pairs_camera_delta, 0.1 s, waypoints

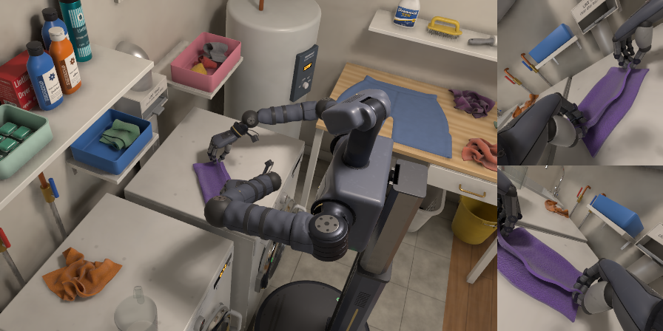R -130 -22 1887, -27 79 56, -88 4 -48, 2, tips 17 40 123, 20 57 125, 4 56 125, -12 52 122, -27 54 109. L -72 123 1749, -29 57 76, 93 34 10, 0, tips 15 -41 123, 21 -56 126, 4 -55 125, -13 -50 122, -27 -52 109. Base. Camera 2224, 6 -70 -71

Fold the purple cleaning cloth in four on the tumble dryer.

R: position x=+10 y=+7 z=+12 rotation rx=-0.4 ry=-0.2 rz=+0.3 grip=-2 thumb thumb_x=+0 thumb_y=+4 thumb_z=-1 index index_x=+0 index_y=-5 index_z=-2 middle middle_x=+0 middle_y=+0 middle_z=+0 ring ring_x=+0 ring_y=+1 ring_z=+0 little little_x=+0 little_y=+1 little_z=+0 | L: position x=+11 y=+8 z=+12 rotation rx=+0.5 ry=-0.4 rz=+0.5 grip=+1 thumb thumb_x=+1 thumb_y=-5 thumb_z=-2 index index_x=-1 index_y=+6 index_z=-2 middle middle_x=+0 middle_y=+1 middle_z=+0 ring ring_x=+0 ring_y=+0 ring_z=+0 little little_x=+0 little_y=+0 little_z=+0 | base forward=+0 left=+0 turn_left=+0.0
